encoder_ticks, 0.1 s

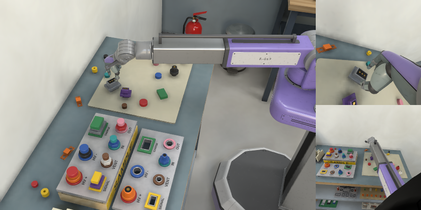R joints -22 90 252 -30 -68 57, 834 229 90, -1 0 -100, 87 -49 -1, 20, tips 15 21 122, 15 75 123, 7 36 86, -8 31 79, -18 32 71. Torso joints 696. Base. Camera 230 1204 1086, 25 -64 -72, -93 -38 1
1803,3069,252,1707,1276,2696,20,15,21,122,15,75,123,7,36,86,-8,31,79,-18,32,71,696,0,0,2048

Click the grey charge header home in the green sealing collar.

1807,3062,253,1705,1288,2696,20,16,21,121,15,75,123,7,37,86,-8,31,78,-17,32,71,696,0,0,2048
